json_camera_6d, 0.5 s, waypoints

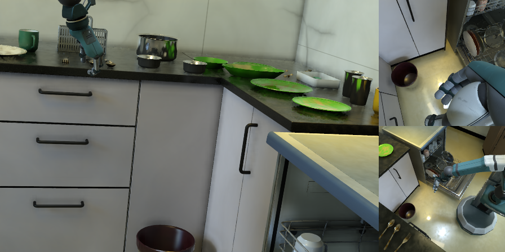R -308 -189 1720, -28 53 80, 66 71 -24, 29, tips 15 25 125, 21 69 125, 4 69 125. Camera 1232, 12 -96 -26
{"arm": {"position": [-0.308, -0.189, 1.720], "rotation": [0.697, -0.458, 0.552, 0.660, 0.711, -0.243], "gripper": 0.029, "thumb": [0.015, 0.025, 0.125], "index": [0.021, 0.069, 0.125], "middle": [0.004, 0.069, 0.125]}}

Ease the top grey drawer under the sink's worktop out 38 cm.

{"arm": {"position": [-0.405, -0.187, 1.902], "rotation": [0.935, -0.177, 0.306, 0.289, 0.881, -0.374], "gripper": 0.030, "thumb": [0.015, 0.024, 0.124], "index": [0.021, 0.069, 0.125], "middle": [0.004, 0.070, 0.125]}}
